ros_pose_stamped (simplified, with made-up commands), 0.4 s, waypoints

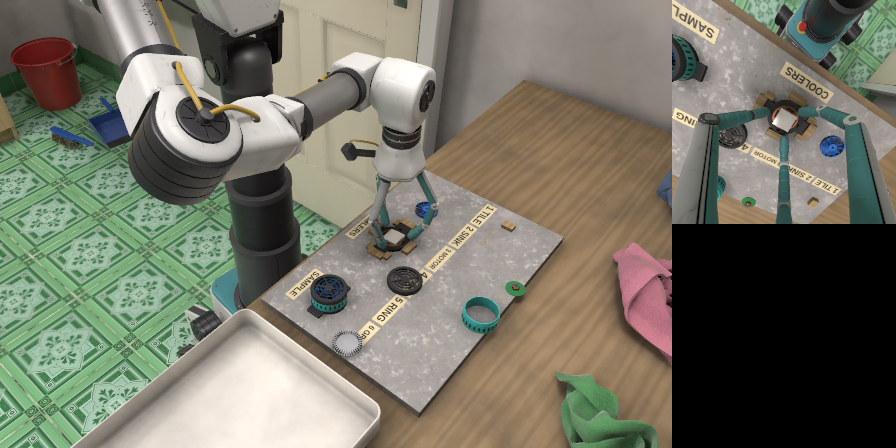R 346 53 39, 0 0 -100, -17 99 0, 51, tips 0 -32 200, 27 16 200, -27 16 199. Base. Camera 853 -524 782, -55 48 -69, 66 75 -1
pose: {position: {x: 0.3460, y: 0.0531, z: 0.0389}, orientation: {x: 0.084, y: -0.996, z: -0.002, w: 0.001}}
gripper: {position: 0.0506}
thumb: {thumb_x: 0.0000, thumb_y: -0.0319, thumb_z: 0.1998}
index: {index_x: 0.0271, index_y: 0.0160, index_z: 0.1997}
middle: {middle_x: -0.0273, middle_y: 0.0161, middle_z: 0.1993}
base: {forward: 0.0000, left: 0.0000, turn_left: 0.000}

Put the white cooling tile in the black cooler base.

pose: {position: {x: 0.3461, y: 0.0530, z: 0.0426}, orientation: {x: 0.119, y: -0.993, z: 0.001, w: -0.002}}
gripper: {position: 0.0504}
thumb: {thumb_x: 0.0000, thumb_y: -0.0325, thumb_z: 0.1997}
index: {index_x: 0.0268, index_y: 0.0160, index_z: 0.1997}
middle: {middle_x: -0.0271, middle_y: 0.0161, middle_z: 0.1994}
